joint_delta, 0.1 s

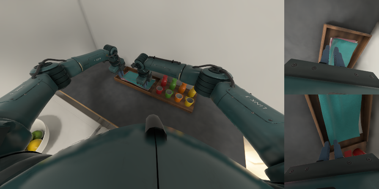R joints 76 -2 -91 56 66 -81 -5, 559 31 61, 19 -9 -98, 89 -40 21, 14. L joints 74 26 -81 52 -103 70 -88, 644 218 60, 20 -9 -98, 89 -40 22, 14. Torso joints 503. Base. Head 6 52. Camera 104 8 530, 62 6 -78, 10 -99 0

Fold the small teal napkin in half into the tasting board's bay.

R511506508523504481511500 L511518502533502517514500 B500500500
